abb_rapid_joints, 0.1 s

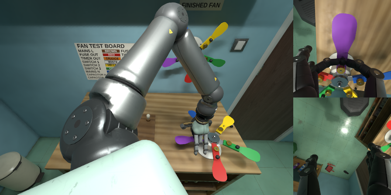R joints -37 144 47 102 -76 38 54, 522 -270 414, 0 0 -100, 0 100 0, 126, tips 0 -75 145, 23 74 147, 0 74 147, -23 74 147. L joints -59 145 23 112 -36 8 44, 479 289 122, 1 -3 -100, 37 93 -2, 12, tips 0 18 128, 23 -82 143, 0 -13 131, -23 -82 143. Torso joints 831. Base. Head 64 42. Camera 92 75 744, 32 66 -67, 90 -44 0
T_ROB_R: MoveAbsJ [-37.3,143.6,47.1,101.7,-75.7,37.8,54.3], vmax, fine, tool0;
T_ROB_R: g_MoveTo 126.1;
T_ROB_R: Set_thumb [0.0,-75.3,145.1];
T_ROB_R: Set_index [23.0,73.6,146.7];
T_ROB_R: Set_middle [0.0,73.6,146.7];
T_ROB_R: Set_ring [-23.0,73.6,146.7];
T_ROB_L: MoveAbsJ [-59.4,145.1,23.2,112.0,-36.1,7.7,44.0], vmax, fine, tool0;
T_ROB_L: g_MoveTo 12.4;
T_ROB_L: Set_thumb [0.0,17.6,128.3];
T_ROB_L: Set_index [23.0,-82.0,142.7];
T_ROB_L: Set_middle [0.0,-12.5,130.5];
T_ROB_L: Set_ring [-23.0,-82.2,143.3];
Set_torso [830.6];
Set_base [0.0,0.0,0.0];
Set_head [63.8,42.3];

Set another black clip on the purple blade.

T_ROB_R: MoveAbsJ [-37.2,143.7,47.1,101.6,-75.8,37.9,54.2], vmax, fine, tool0;
T_ROB_L: MoveAbsJ [-60.1,144.4,24.6,111.8,-37.3,7.4,43.7], vmax, fine, tool0;
T_ROB_L: g_MoveTo 0.0;
T_ROB_L: Set_thumb [0.0,14.5,127.6];
T_ROB_L: Set_index [23.0,-82.1,142.6];
T_ROB_L: Set_middle [0.0,-8.3,128.5];
T_ROB_L: Set_ring [-23.0,-82.1,143.4];
Set_torso [829.3];
Set_base [0.1,-0.1,0.0];
